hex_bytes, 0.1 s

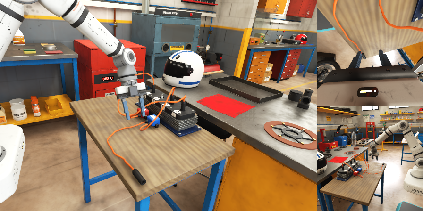R -59 380 737, 26 91 -32, 91 -12 40, 52. Base. Camera 530, 3 41 91, 100 -8 0

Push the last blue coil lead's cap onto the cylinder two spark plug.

76F7818E77E47367A5880800800800
